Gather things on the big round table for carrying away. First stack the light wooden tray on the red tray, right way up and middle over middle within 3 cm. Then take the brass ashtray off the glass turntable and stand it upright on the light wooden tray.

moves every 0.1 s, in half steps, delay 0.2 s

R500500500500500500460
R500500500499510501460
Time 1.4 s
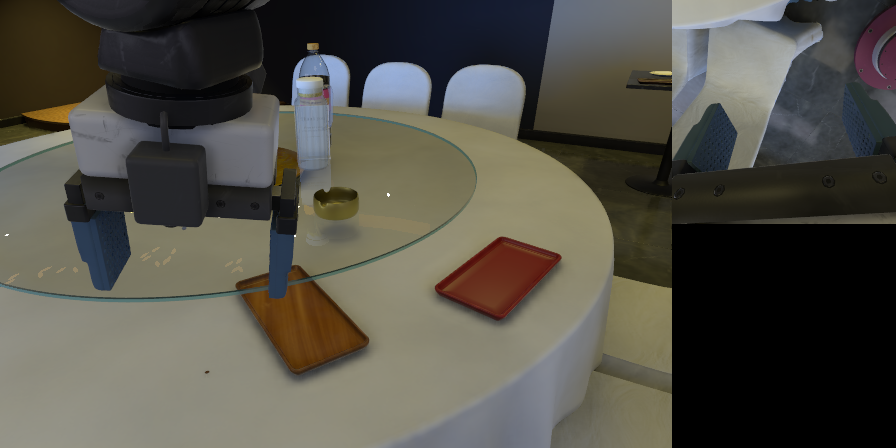C526 R474540315487598512599512504094e606419250

R500500500497528503460
R500500500495550506500
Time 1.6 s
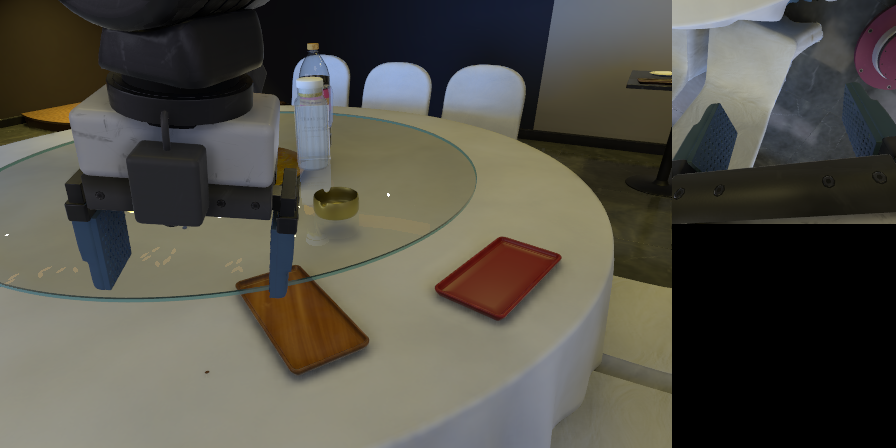C526 R474540315487598512599512503094e606419250

R500500500490570507460
R500500500488580510460
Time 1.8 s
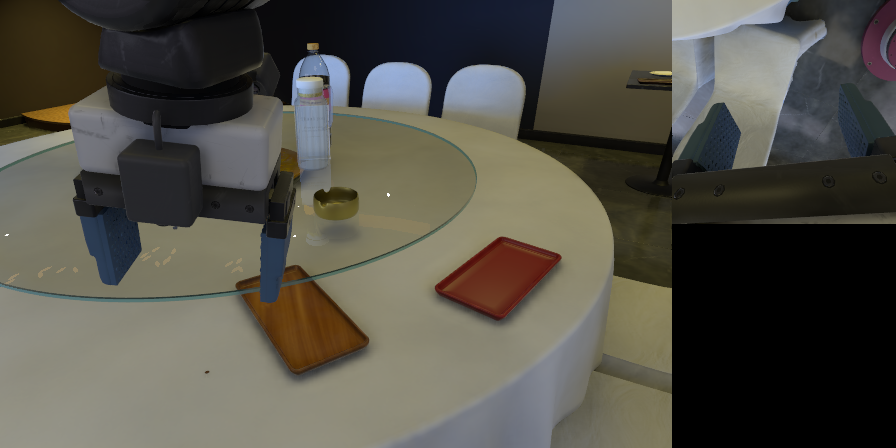C526 R474540315488598512598514484073e606419250

R500500500489584512500
R500500500491584510500
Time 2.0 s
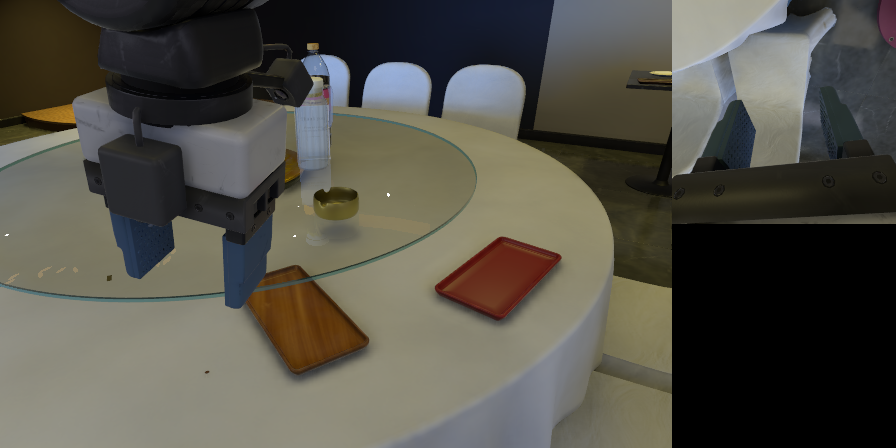C526 R474540315488599512591516463054e606419250

R500500500489584509500
R498504509492566506500
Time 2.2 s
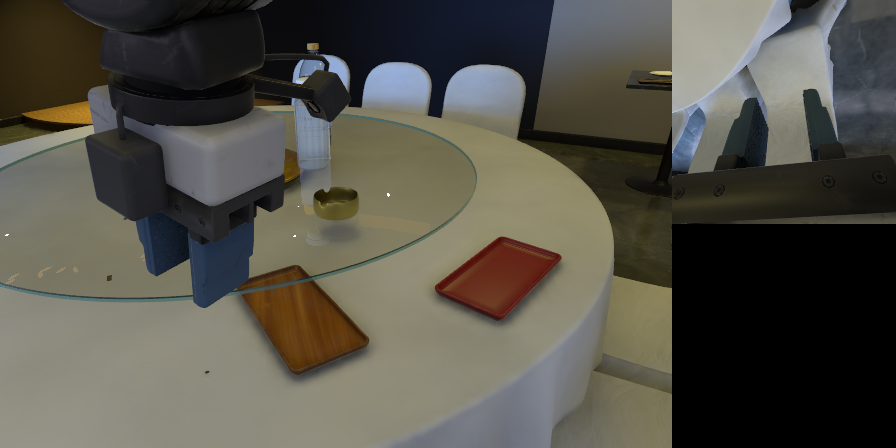C526 R474540315487598512575518436033e606419250

R494510519497538503500
R490522537501524501500
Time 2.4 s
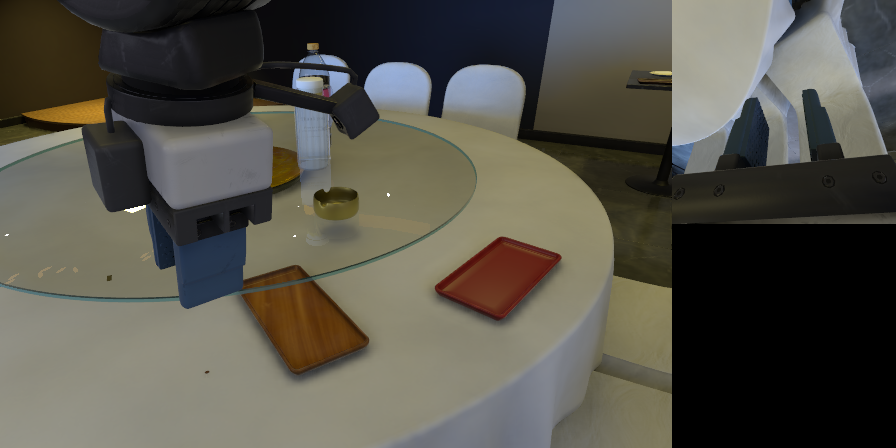C526 R474540315488598512552517416033e606419250

R485532557504526498500
R482542570504532496500
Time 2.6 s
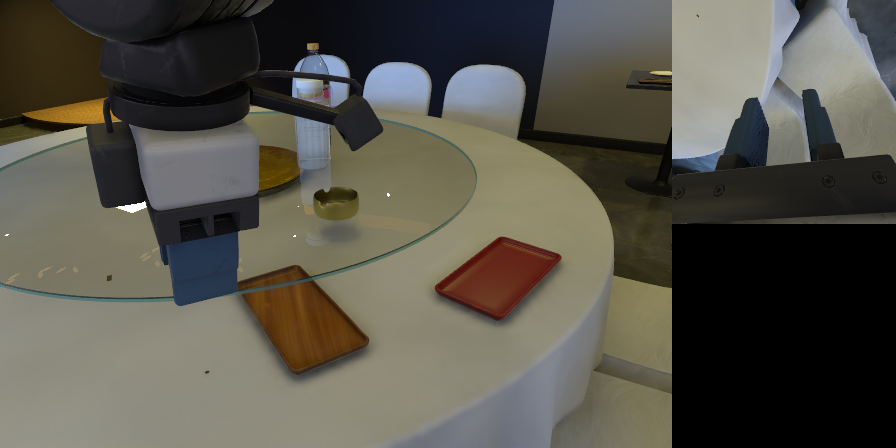C526 R473541318488598513542517411033e605420251

R479544576506536497500
R481546580504538498500
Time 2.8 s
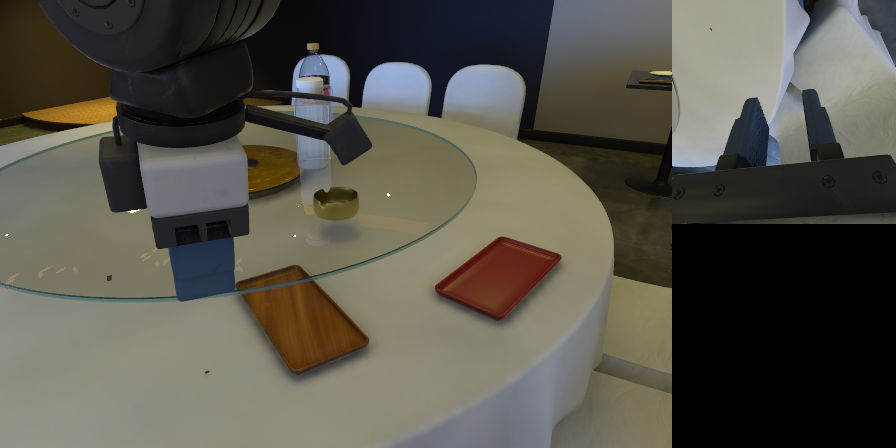C526 R471545325491598516533518407033e600420254

R481546580504536498500
R479546579506536497500
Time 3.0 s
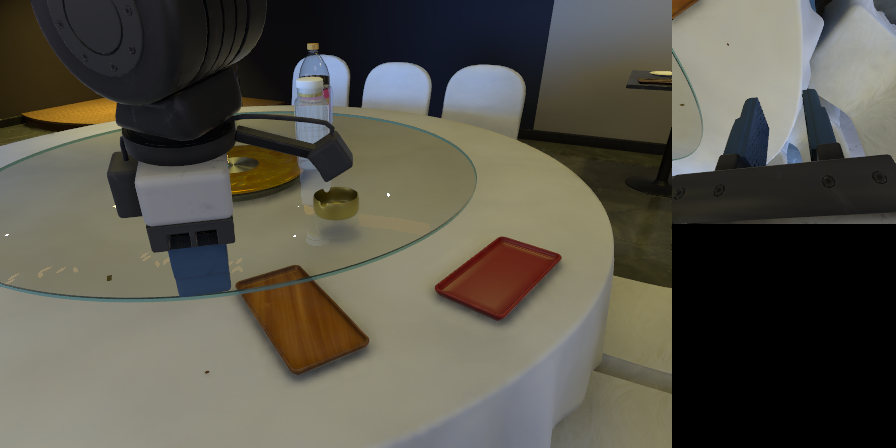C526 R469550333494598518520519404033e593422258

R478544580506538497500
R479546579506538497500
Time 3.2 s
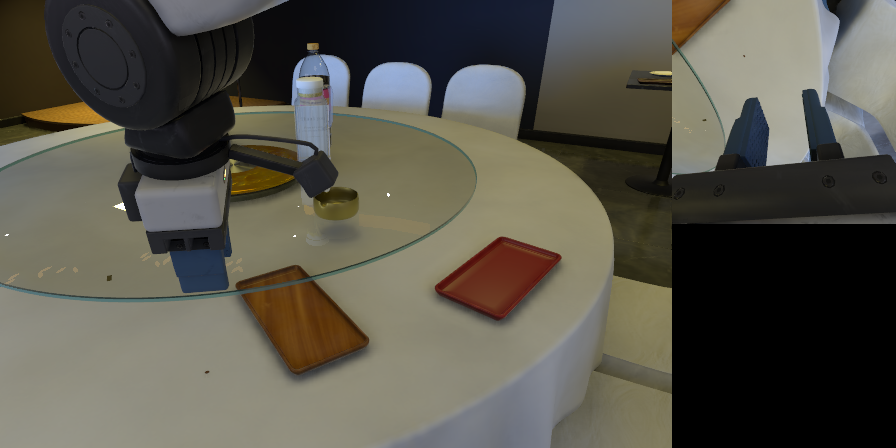C526 R467555342498598520507520402033e586424263

R481546580506536497500
R479546579506536497500
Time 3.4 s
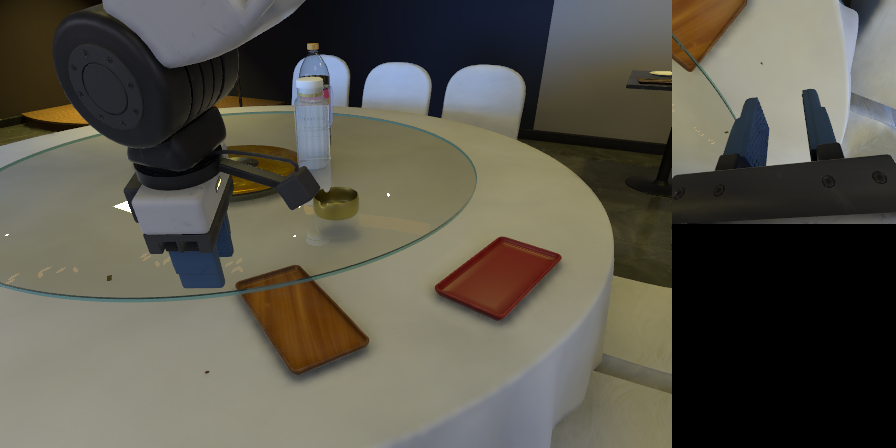C526 R465559350502598522493522403033e579427268

R479546579506536497500
R481546577506536497500
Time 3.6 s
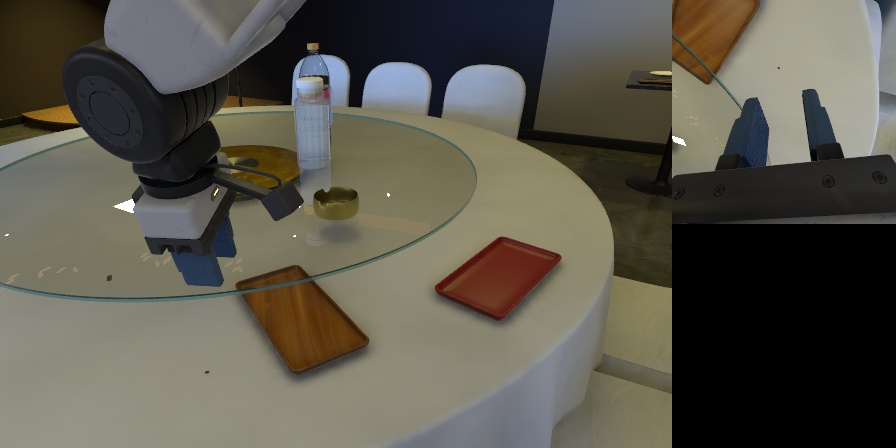C526 R462565361507597523477524406033e568431277

R481546577506538497500
R484548577507538498500
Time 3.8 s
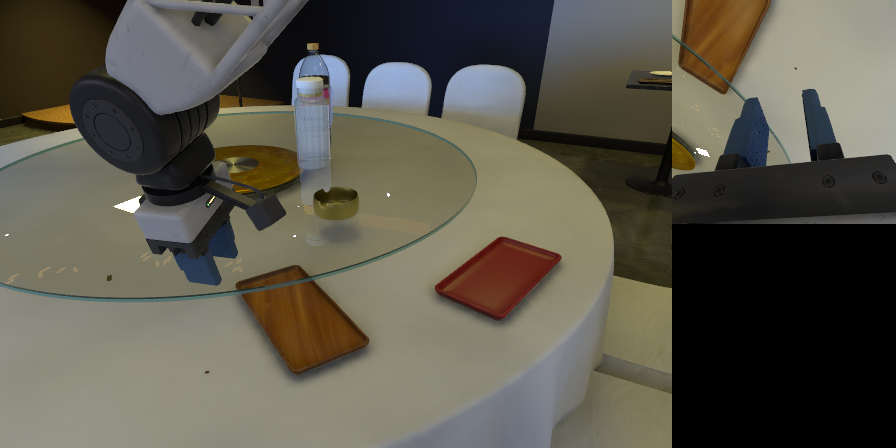C526 R461569367510597523468525409033e565433280

R483552574506536497500
R486554571506536497500
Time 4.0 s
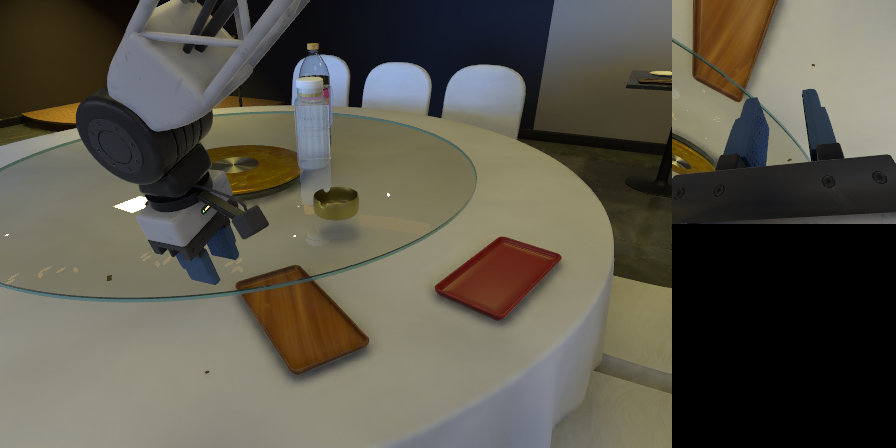C526 R459574375515596523456528415033e558438286

R490560570506536497500
R494564565507536498500
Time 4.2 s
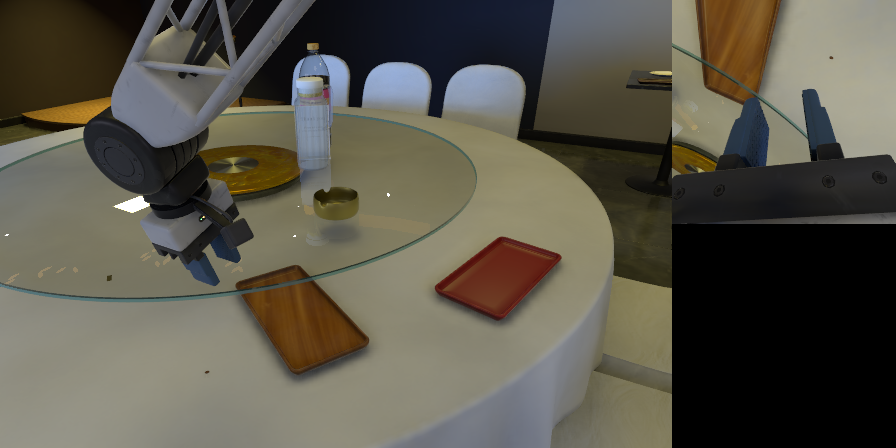C526 R457580383519595523445530422033e553442293

R501570558506536497500
R508572551504536498500
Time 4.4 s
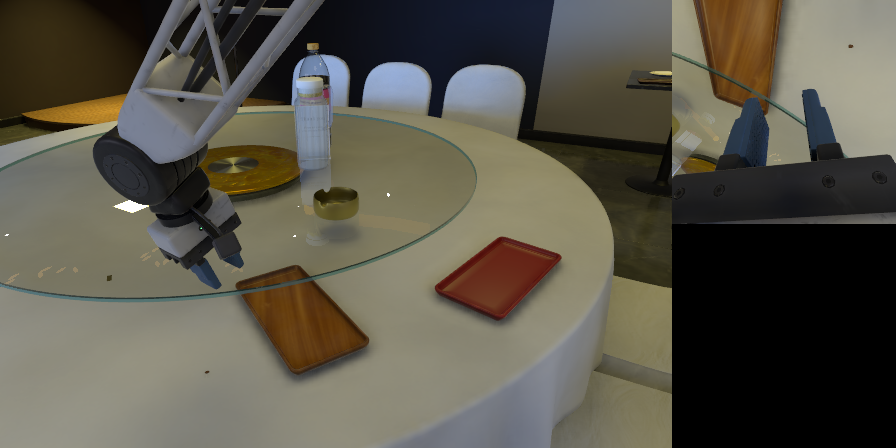C526 R456586391523595522436532430033e547447299

R512574541504534498500
R513564528504528498500
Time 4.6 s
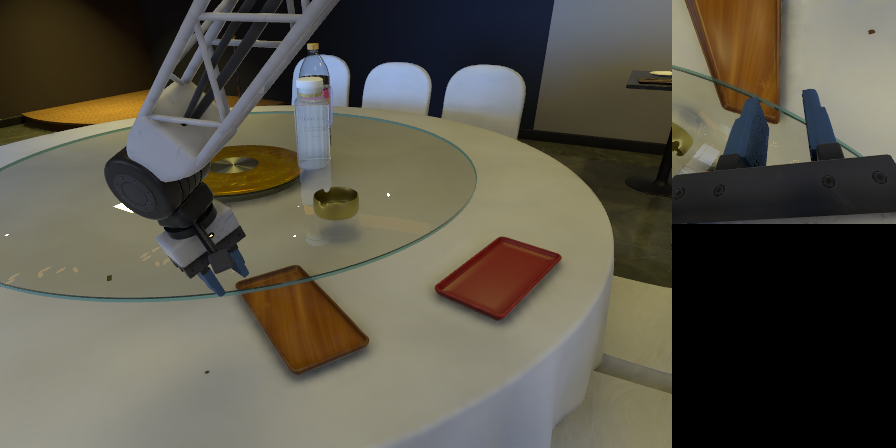C526 R457594397527594520427534440033e542453305

R512544516504520498500
R507524507501512499500
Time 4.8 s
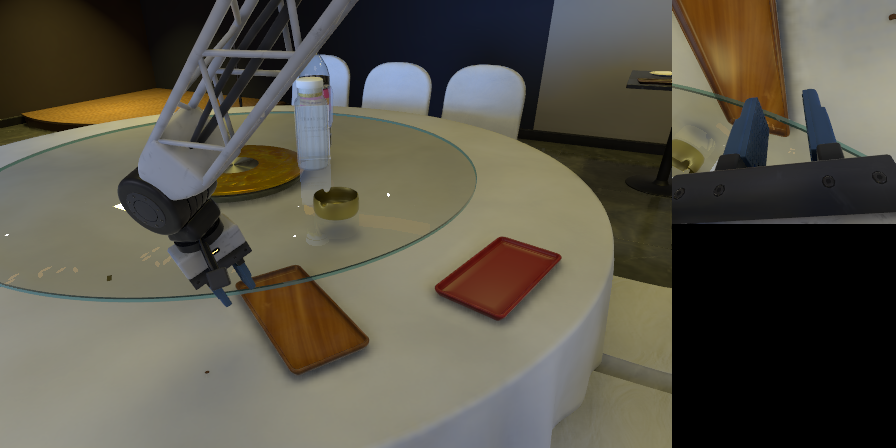C526 R458601400530594518421535450033e539458311

R503510503500504500500
hold
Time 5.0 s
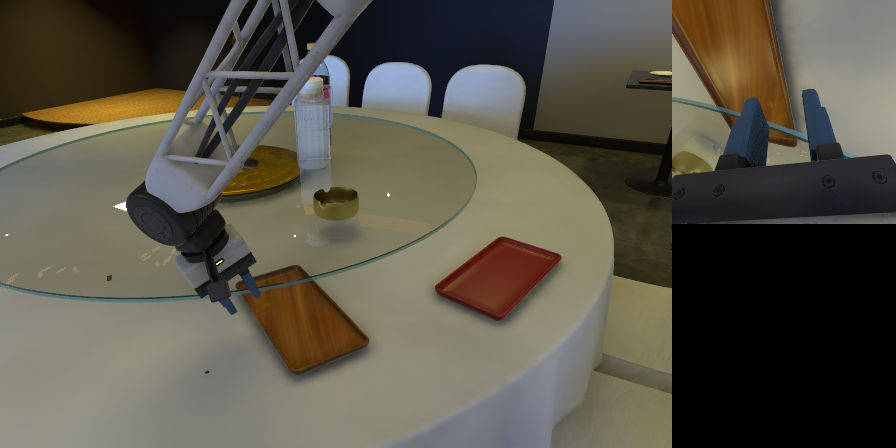C526 R459605402532593517418536456033e537461313

hold
R500500500500500500488
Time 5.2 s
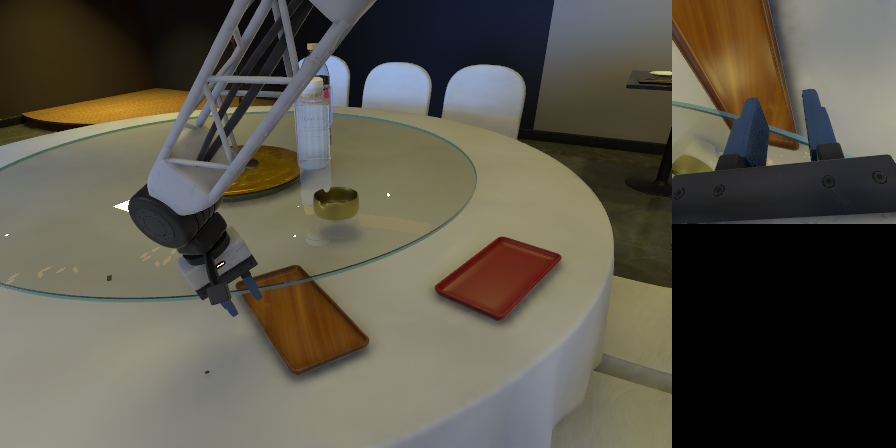C526 R460606402532593516417536457033e536462314

R501508501
R506520505
R512536508
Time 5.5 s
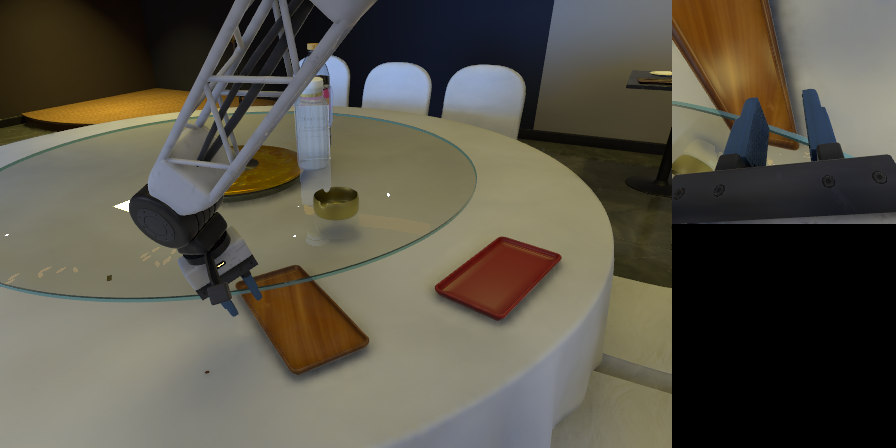C526 R460606402532593517417536457033e536462314

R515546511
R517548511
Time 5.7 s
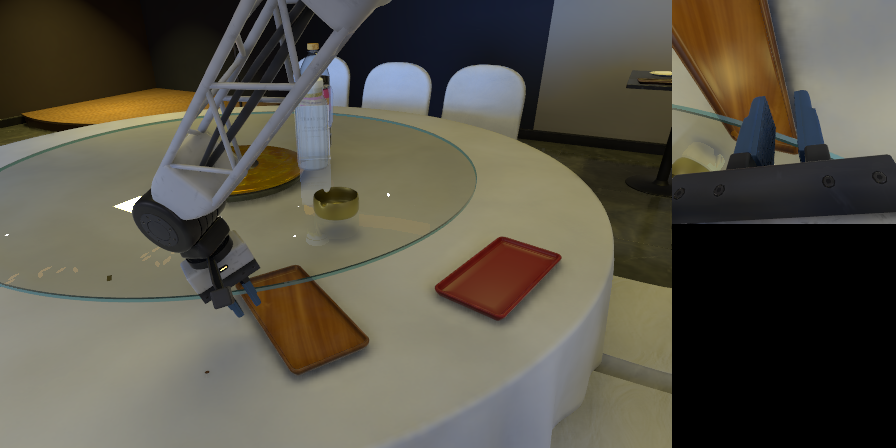C526 R460609403532593516417536457021e536463315

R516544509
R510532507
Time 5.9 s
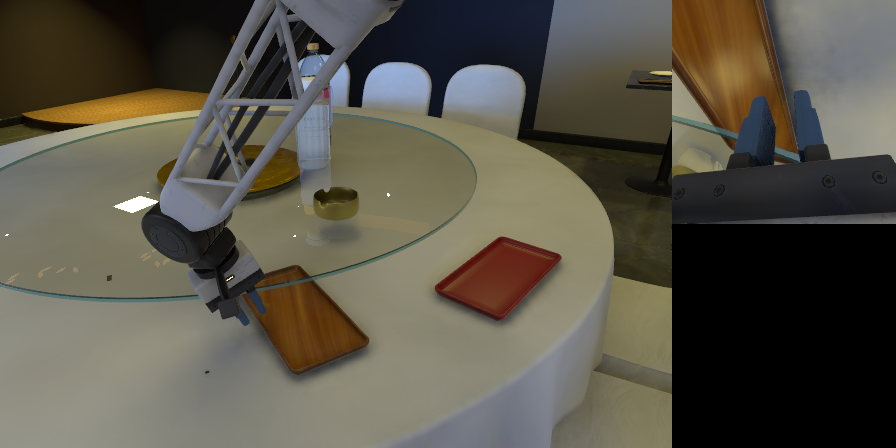C526 R462614404532593516417536457021e535465317

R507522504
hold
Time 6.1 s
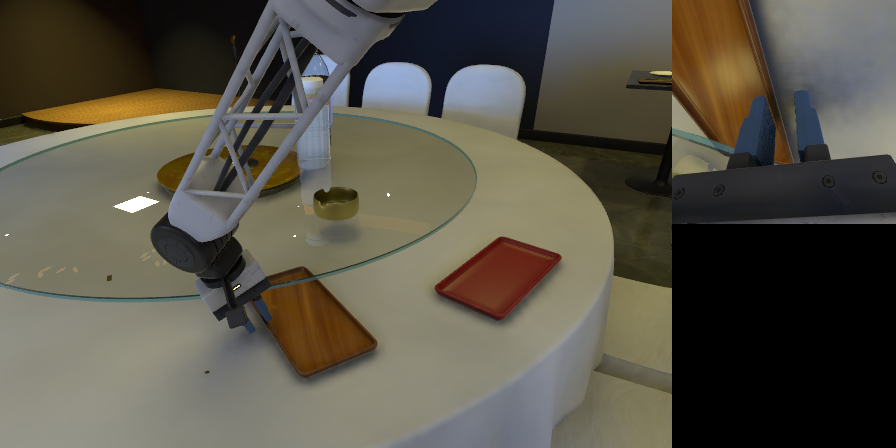C526 R464619405532593516417536457021e535467319

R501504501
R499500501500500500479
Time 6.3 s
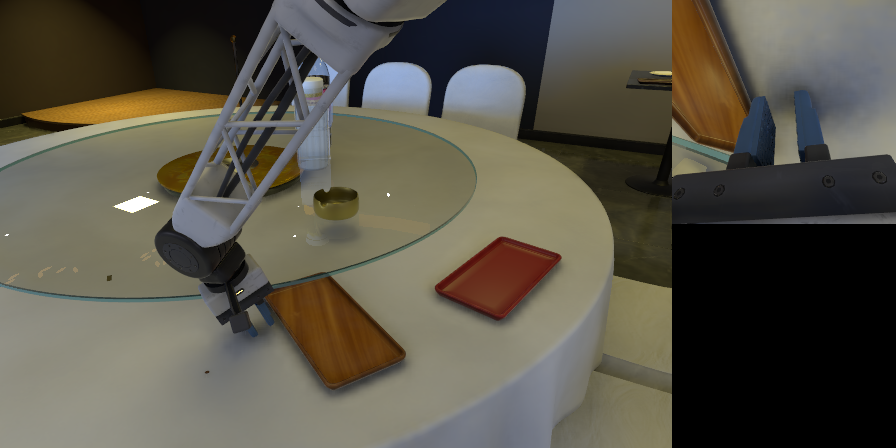C526 R464621405532593516417536457021e534468319

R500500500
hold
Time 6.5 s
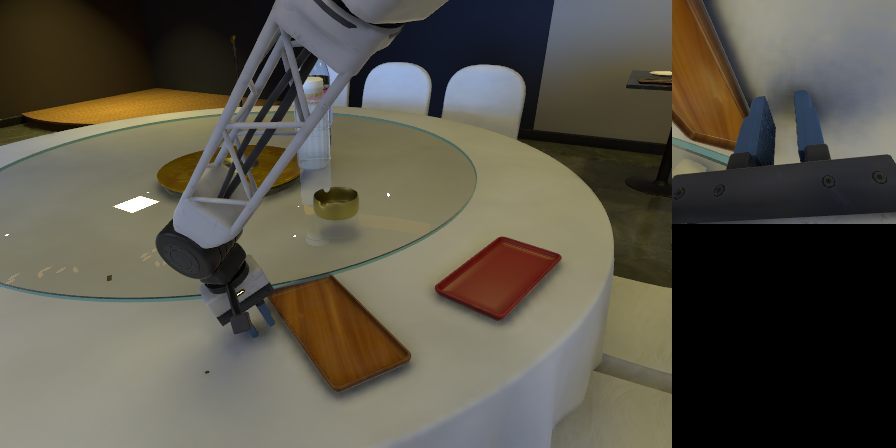C526 R464621405532593516417536457021e534468320

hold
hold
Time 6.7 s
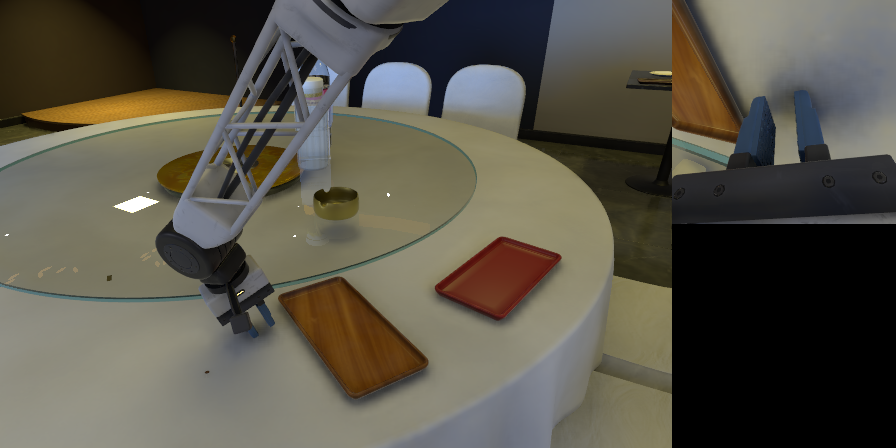C526 R464621405532593516417536457021e534468320

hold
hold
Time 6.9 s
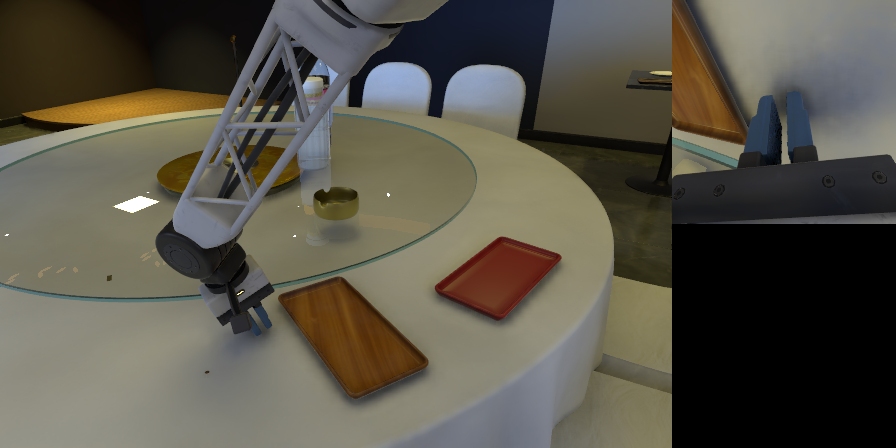C526 R464621405532593516417536457002e534468320

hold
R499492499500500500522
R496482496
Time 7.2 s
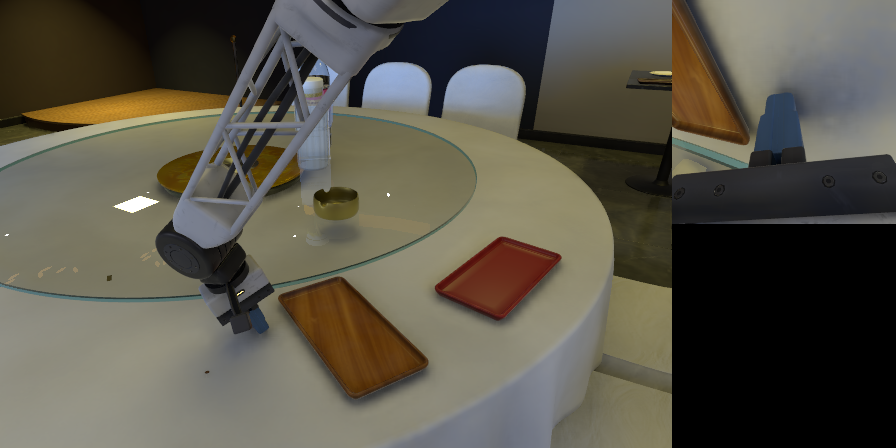C526 R464621405532593516417536457000e534468320

R495468490
R501462484
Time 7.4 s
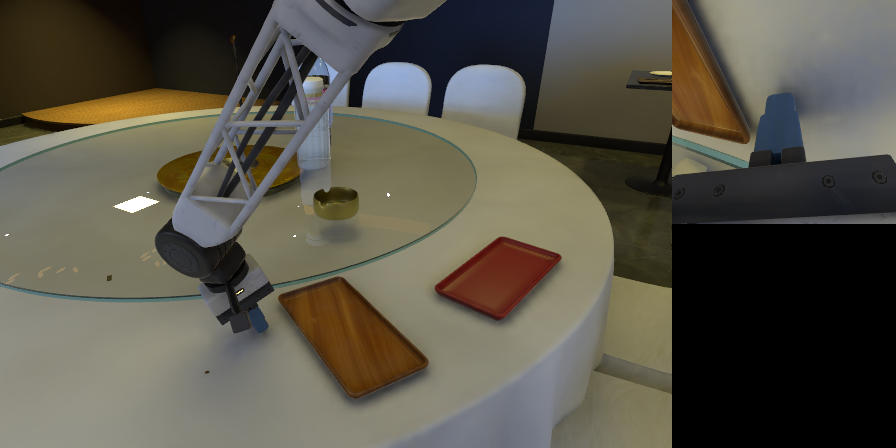C526 R464619405532593516417536457000e534468319

R522466476
R544478467
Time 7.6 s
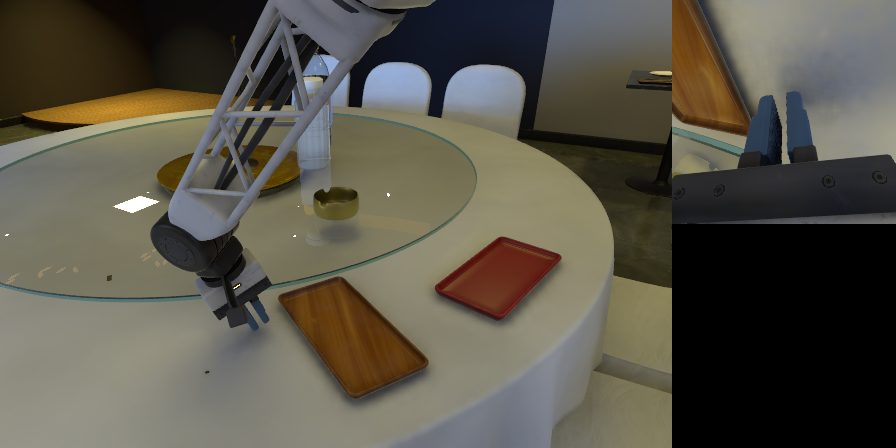C526 R464616404532593516417536457016e535466318

R561490461
R569498460
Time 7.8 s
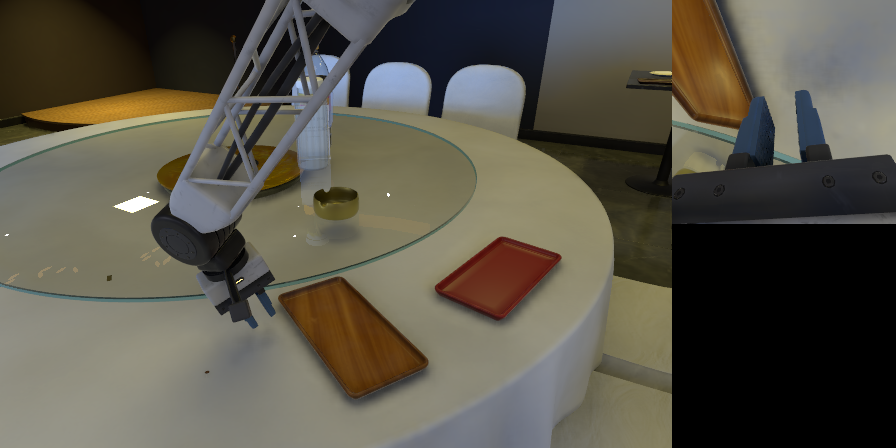C526 R467613401532593517417536457022e537463316

R565510467500502500500
R554522476
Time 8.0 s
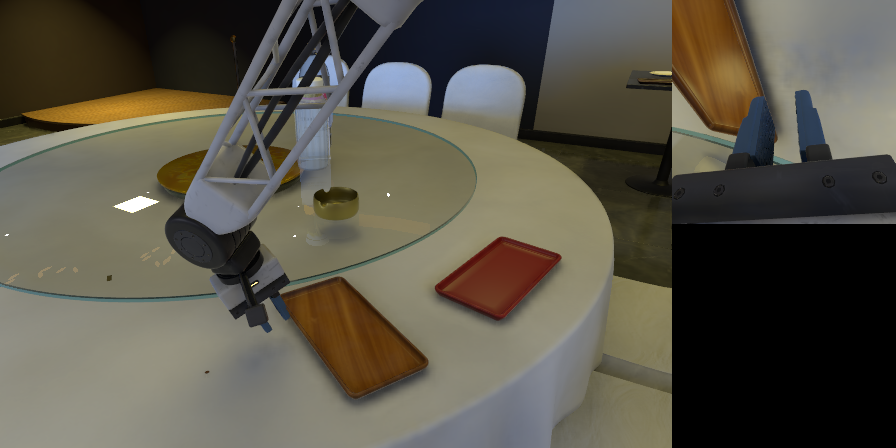C526 R473612397532593517417536456022e542459312

R538532488
R523534499
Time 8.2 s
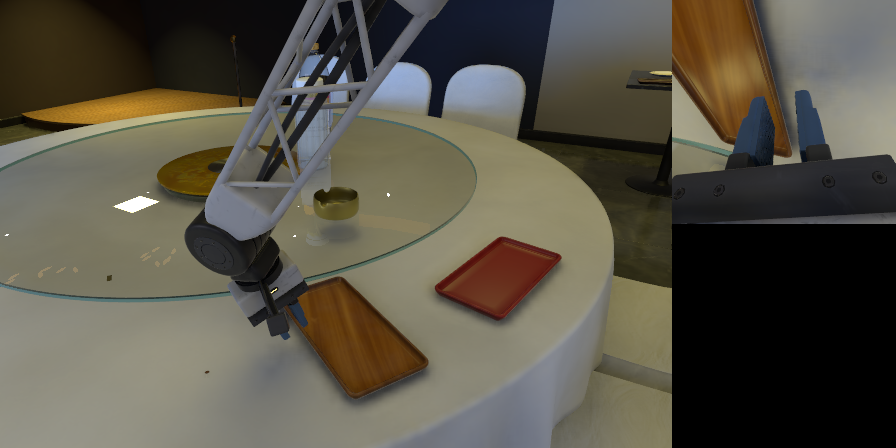C526 R480613393532593517417536457022e546456310

R514530502
R509520502
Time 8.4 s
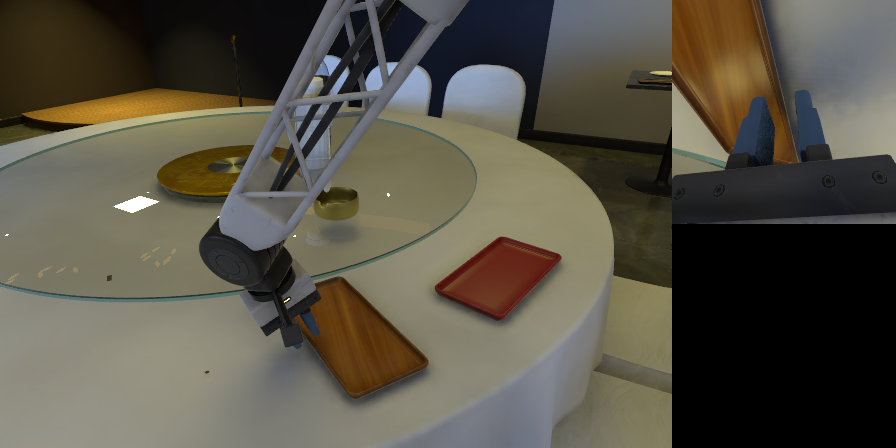C526 R484617393532593516417536457022e547456310

R503510503
hold
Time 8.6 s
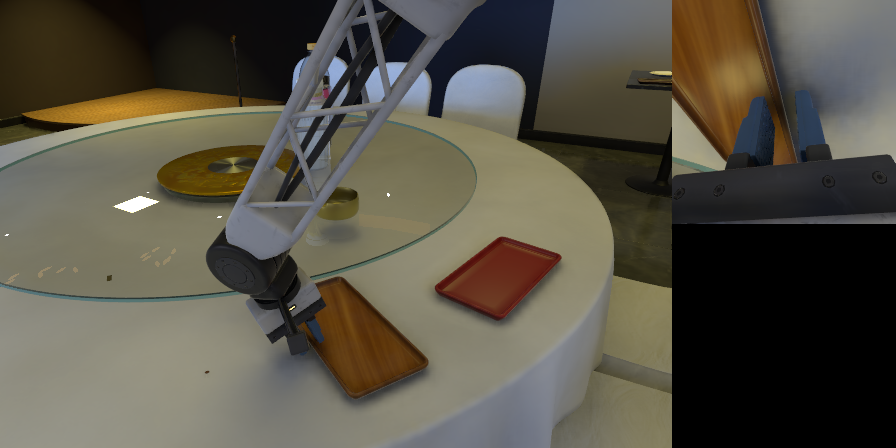C526 R485620393532593516417536457022e546458312

hold
R500500500500500500478
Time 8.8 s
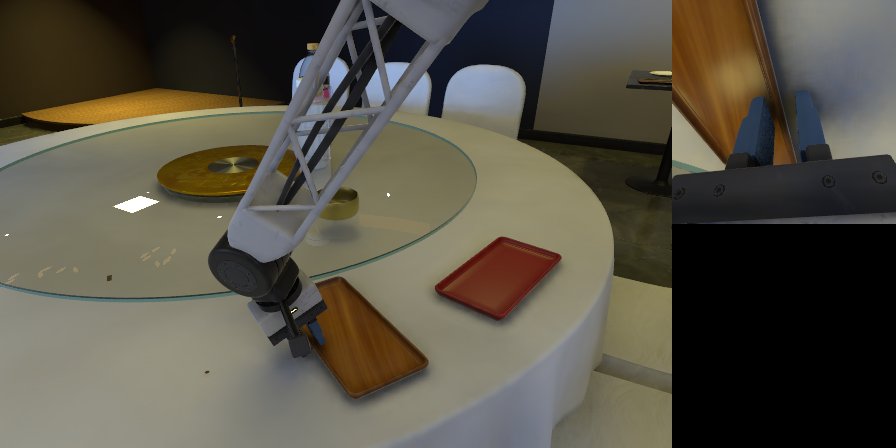C526 R485621393532593516417536457022e546458312

hold
hold
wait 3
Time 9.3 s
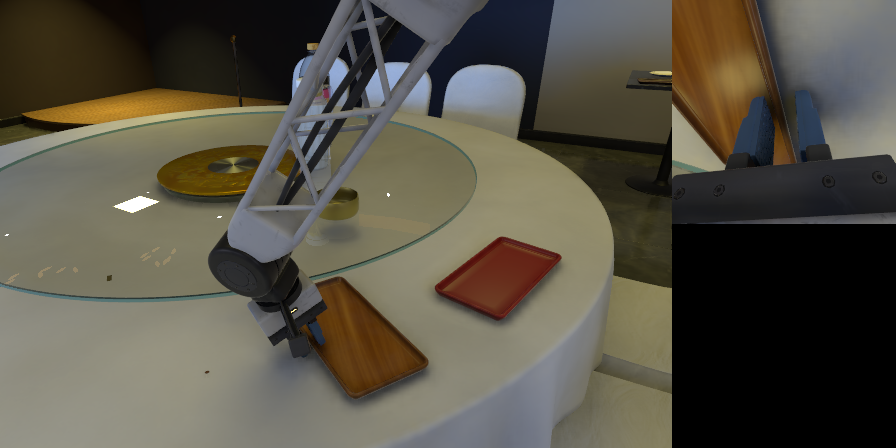C526 R485621393532593516417536457022e546458312

hold
hold
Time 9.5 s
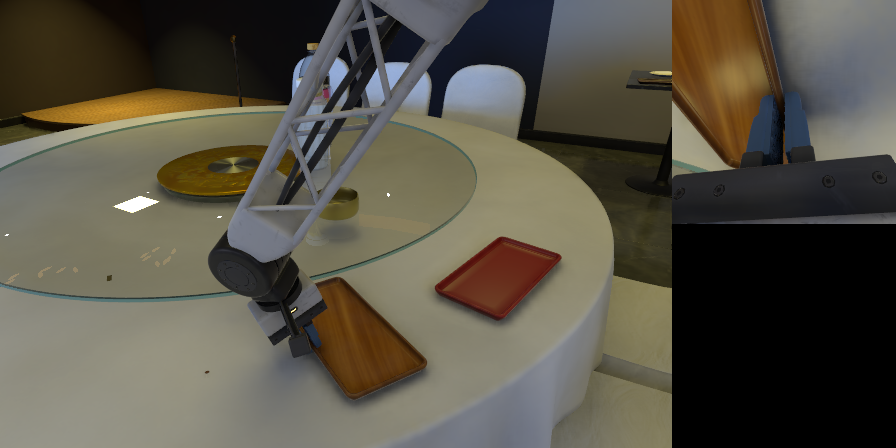C526 R485621393532593516417536457007e546458312

R507496498
R518492495
R539488490
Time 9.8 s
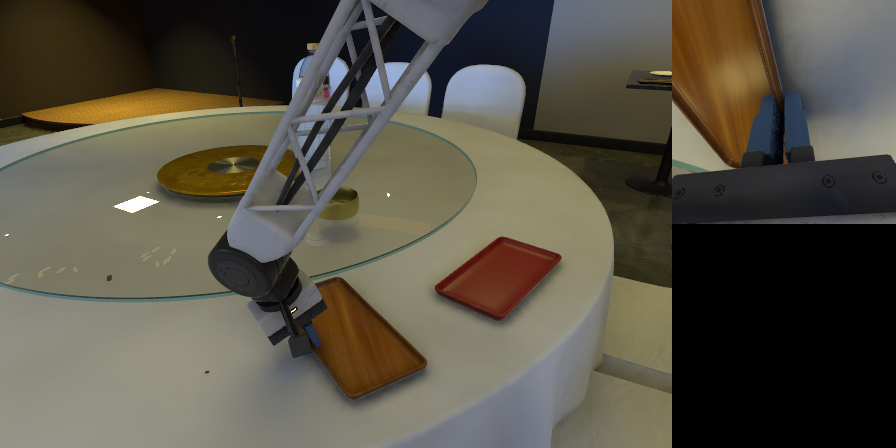C526 R485620393532593517417536457006e546458312

R559486486
R573482483500498500500
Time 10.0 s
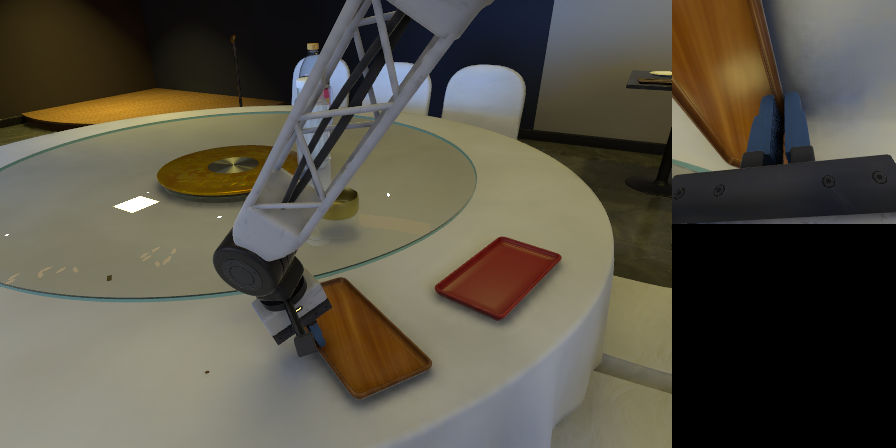C526 R488620392532593516417536457006e547457311

R578478480501494499500
R572466484501486499500
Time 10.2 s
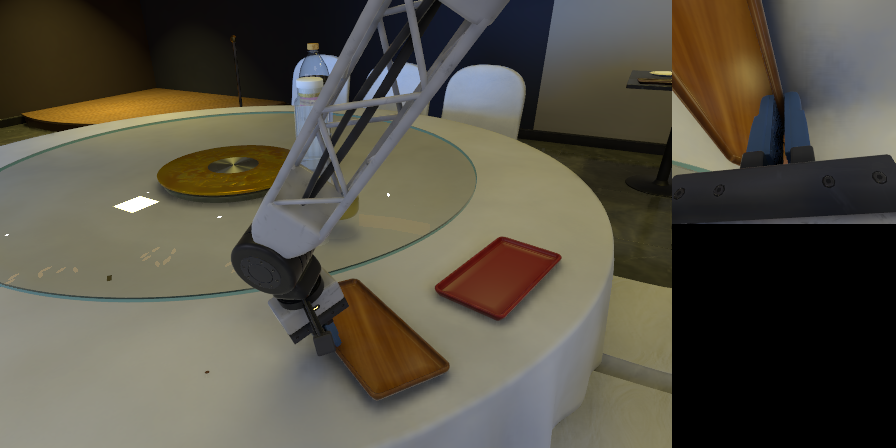C526 R495618391531594516417535457006e551455310

R560456490501478499500
R551448498500468497500
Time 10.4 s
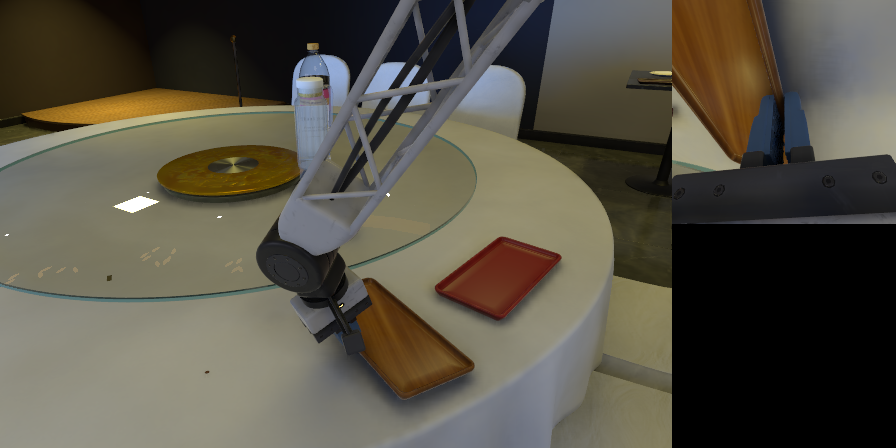C526 R503616388531594518418535454006e557451307

R548450506501464499500
R553458513501462499500
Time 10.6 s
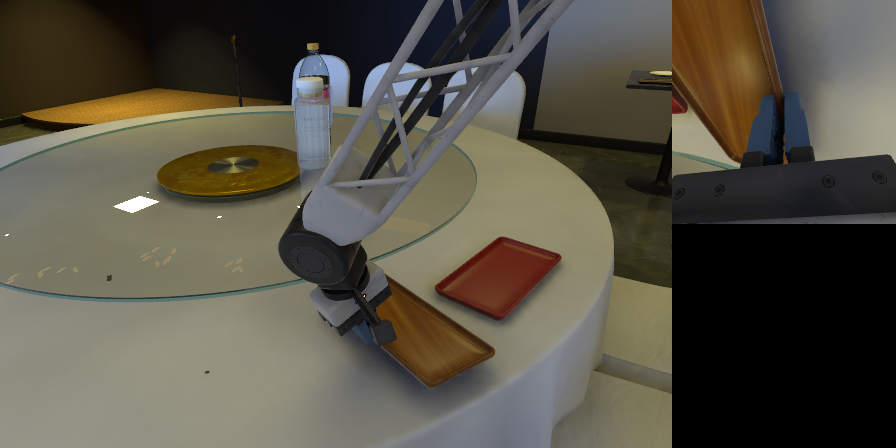C526 R509611388529593521423535447006e563447303

R560470517503462497500
R565478521503462497500
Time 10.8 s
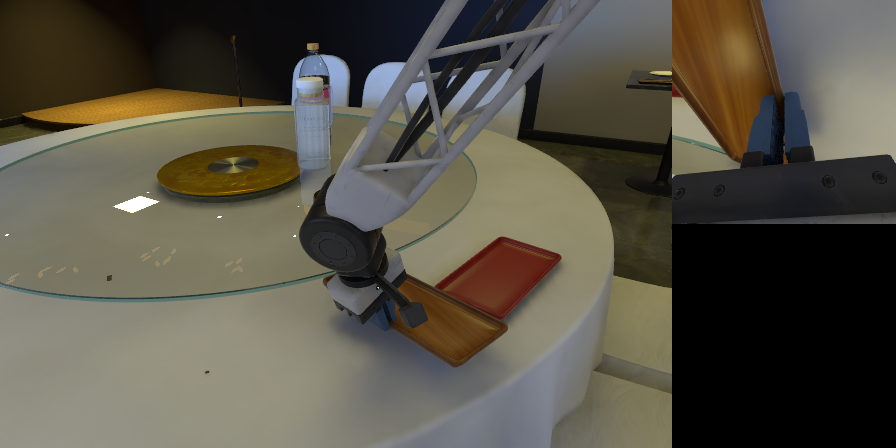C526 R514606389525593525432536436006e569443299

R566482523503464500500
R568486524503464500500
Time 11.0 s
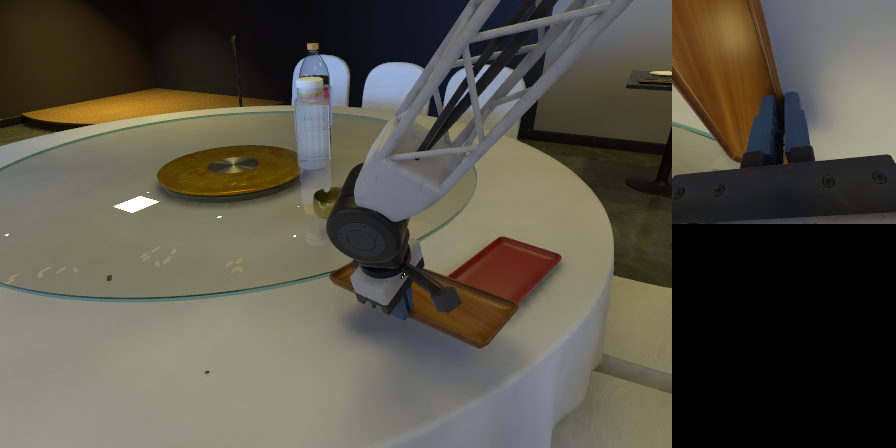C526 R521603391522593529442537427006e574440296

R568488524501462499500
R566490523501462499500
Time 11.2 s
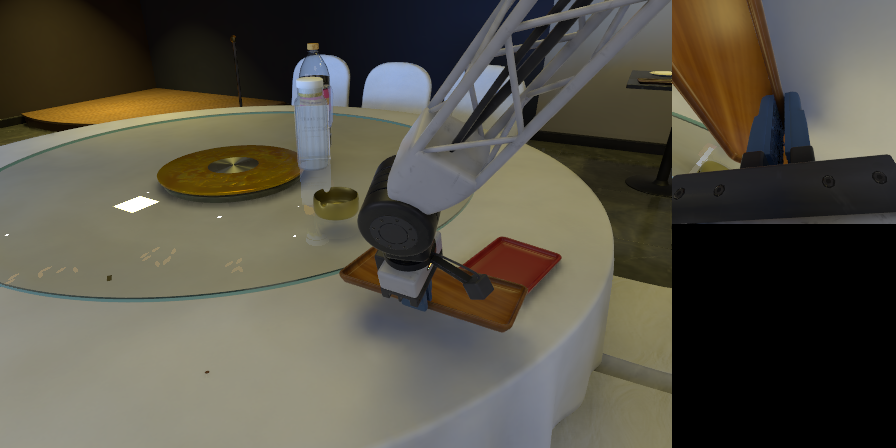C526 R528601393518593532452537420006e579438294

R566488525503462500500
R566490525503462500500
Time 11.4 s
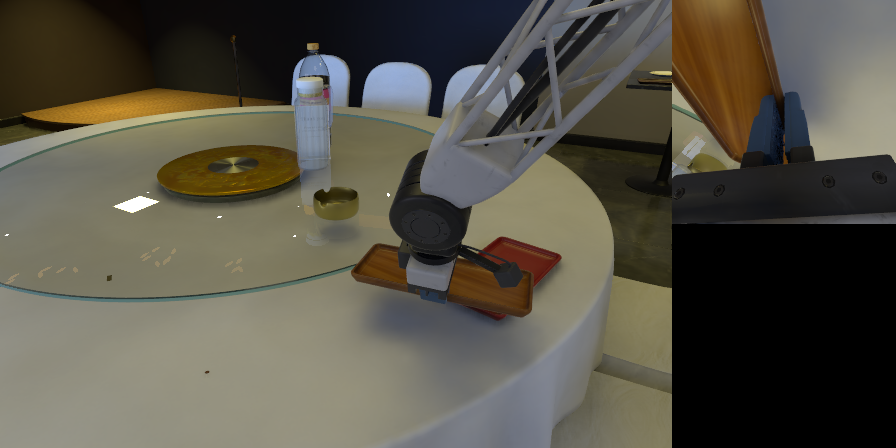C526 R535600396513593535465537414006e584436293

R568492527501464499500
R565492530503464497500
